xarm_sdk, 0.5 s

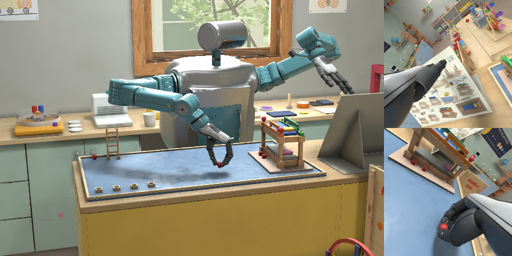R 590 -213 44, 0 0 -100, 59 81 0, 11, tips 15 34 124, 23 61 125, 6 60 125. L 579 223 240, 0 0 -100, -97 -23 0, 30, tips 55 -104 75, 27 -143 97, 4 -153 102. Base. Camera 2159 -974 591, -89 38 -24, 39 92 -1
right.set_servo_cartesian([590.5, -212.7, 44.3, 179.9, -0.1, 143.6])
right.set_gripper_position(98)
right.move_thumb(15.3, 34.2, 123.8)
right.move_index(23.5, 60.6, 124.8)
right.move_middle(6.4, 59.9, 125.0)
left.set_servo_cartesian([578.8, 223.3, 240.0, -180.0, 0.2, -76.6])
left.set_gripper_position(262)
left.move_thumb(55.1, -103.7, 74.6)
left.move_index(26.8, -143.1, 97.1)
left.move_middle(4.5, -153.3, 102.0)
base.move(0.0, 0.0, 0.0)

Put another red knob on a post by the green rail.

right.set_servo_cartesian([613.4, -143.2, 129.0, 180.1, 0.3, 141.8])
right.set_gripper_position(0)
right.move_thumb(16.0, 42.7, 121.4)
right.move_index(22.7, 56.0, 123.4)
right.move_middle(6.1, 55.6, 123.5)
left.set_servo_cartesian([578.8, 223.6, 240.1, -180.0, 0.1, -76.6])
left.set_gripper_position(258)
left.move_thumb(55.1, -103.6, 74.7)
left.move_index(26.8, -143.1, 97.7)
left.move_middle(4.7, -152.9, 101.4)
base.move(-0.1, -0.1, 0.0)
